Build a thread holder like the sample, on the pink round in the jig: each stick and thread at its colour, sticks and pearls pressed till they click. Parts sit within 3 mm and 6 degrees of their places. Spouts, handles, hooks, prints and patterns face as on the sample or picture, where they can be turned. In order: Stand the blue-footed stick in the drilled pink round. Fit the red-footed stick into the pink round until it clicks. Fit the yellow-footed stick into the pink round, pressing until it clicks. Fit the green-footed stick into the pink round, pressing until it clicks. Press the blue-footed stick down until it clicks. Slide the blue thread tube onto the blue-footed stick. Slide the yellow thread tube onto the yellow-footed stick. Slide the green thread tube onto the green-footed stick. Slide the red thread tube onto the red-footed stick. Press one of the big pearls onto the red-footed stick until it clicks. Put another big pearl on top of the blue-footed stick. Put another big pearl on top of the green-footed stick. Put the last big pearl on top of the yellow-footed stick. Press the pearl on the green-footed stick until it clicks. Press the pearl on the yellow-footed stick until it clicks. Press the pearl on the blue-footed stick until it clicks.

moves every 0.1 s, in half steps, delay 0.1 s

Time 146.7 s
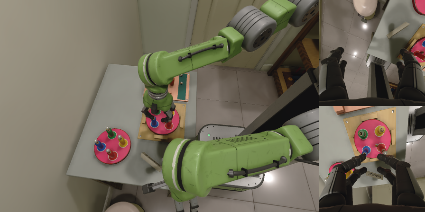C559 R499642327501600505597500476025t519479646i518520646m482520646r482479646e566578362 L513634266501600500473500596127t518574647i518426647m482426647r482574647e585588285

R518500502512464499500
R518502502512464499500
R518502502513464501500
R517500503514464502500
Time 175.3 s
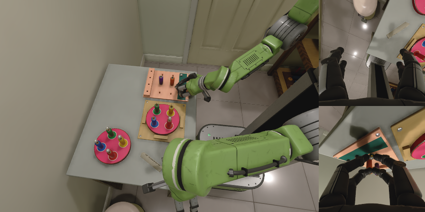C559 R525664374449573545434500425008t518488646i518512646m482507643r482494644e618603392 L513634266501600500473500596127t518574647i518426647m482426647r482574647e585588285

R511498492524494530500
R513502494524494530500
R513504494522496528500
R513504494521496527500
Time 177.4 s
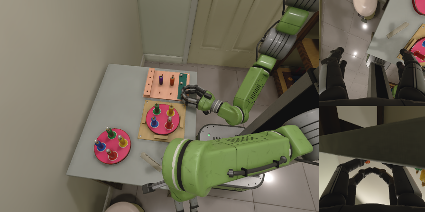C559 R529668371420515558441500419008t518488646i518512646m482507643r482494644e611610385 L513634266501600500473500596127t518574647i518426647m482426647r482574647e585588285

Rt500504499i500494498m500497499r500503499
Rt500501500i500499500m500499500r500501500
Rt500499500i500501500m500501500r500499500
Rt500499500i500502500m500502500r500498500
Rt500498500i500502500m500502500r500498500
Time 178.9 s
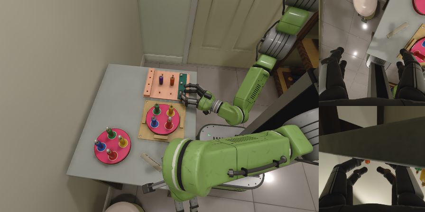C559 R529668371420515558441500419024t518480647i518520646m482520646r482480647e611610385 L513634266501600500473500596127t518574647i518426647m482426647r482574647e585588285

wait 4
R503498500
R503494500
R500494500
R500494503497498495500
R500492503491496487500
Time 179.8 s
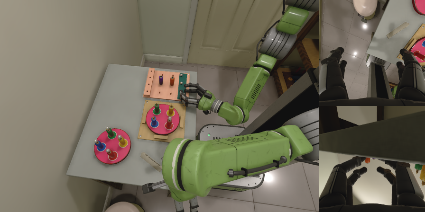C559 R529667371420515558441500419024t518480647i518520646m482520646r482480647e611610386 L513634266501600500473500596127t518574647i518426647m482426647r482574647e585588285

R499490506485496479500
R499490506483496476500
R498490504481494474500
R496490505480494472500
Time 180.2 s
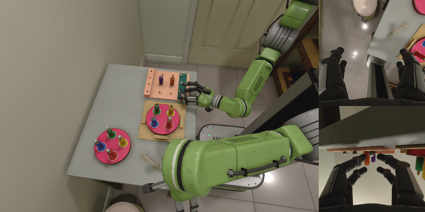C559 R528666371422531554443500418024t518480647i518520646m482520646r482480647e615608392 L513634266501600500473500596127t518574647i518426647m482426647r482574647e585588285

R495490506482494471500
R496492505482494471500
R496492505481494469500
R493492505481494469500
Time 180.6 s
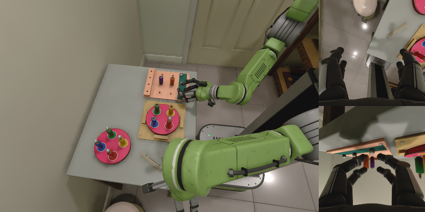C559 R527665372429554545447500415024t518480647i518520646m482520646r482480647e621604397 L513634266501600500473500596127t518574647i518426647m482426647r482574647e585588285

R493492505482494468500
R495492503484494470500
R496492505484494470500
R495494506485494472500
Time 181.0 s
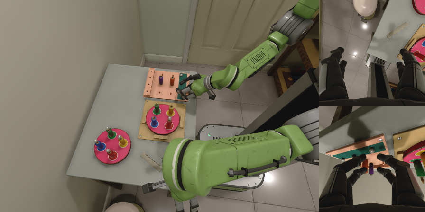C559 R526664372442575533451500413024t518480647i518520646m482520646r482480647e624601396 L513634266501600500473500596127t518574647i518426647m482426647r482574647e585588285

R495494503486494473500
R495494503487494475500
R497496502491496480500
hold
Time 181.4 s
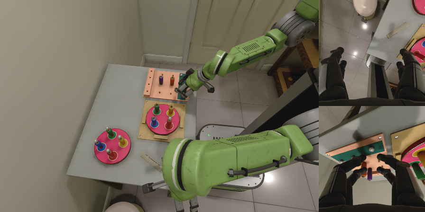C559 R525663373459589520456500410024t518480647i518520646m482520646r482480647e620600392 L513634266501600500473500596127t518574647i518426647m482426647r482574647e585588285

hold
R503498500500500500500
hold
hold
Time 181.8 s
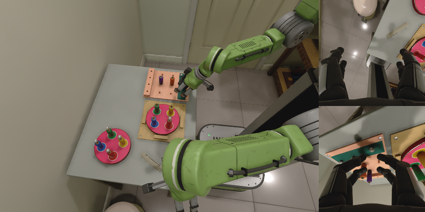C559 R525663373461590519456500410024t518480647i518520646m482520646r482480647e620600391 L513634266501600500473500596127t518574647i518426647m482426647r482574647e585588285

R503512500
R503522500
R503526500
R502522499
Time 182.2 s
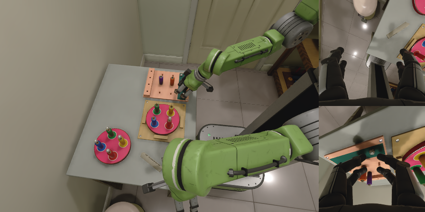C559 R525667373461590520456500410024t518480647i518520646m482520646r482480647e620600391 L513634266501600500473500596127t518574647i518426647m482426647r482574647e585588285

R502514499
hold
hold
Rt500503500i500498500m500498500r500503500
R504500502t500505500i500496500m500496500r500505500
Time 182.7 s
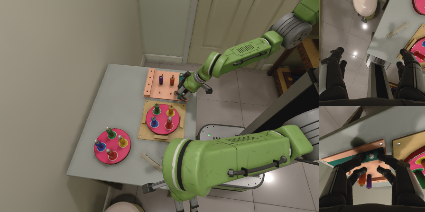C559 R525669373461590519456500410023t518480647i518520646m482520646r482480646e620601391 L513634266501600500473500596127t518574647i518426647m482426647r482574647e585588285

Rt500505500m500496500
R503500500t500505500i500496500m500495500r500505500
Rt500505500i500496500m500495500r500505500
Ri500496500m500495500r500505500
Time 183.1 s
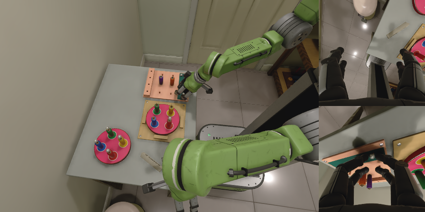C559 R526669373461590519456500410014t518486647i518516646m482515646r482485647e620601391 L513634266501600500473500596127t518574647i518426647m482426647r482574647e585588285

Ri500496500r500503500
Rt500504498i500495498m500496498r500505498
Rt500508496i500489495m500491495r500510495
R501496502t500509496i500488495m500490495r500511495
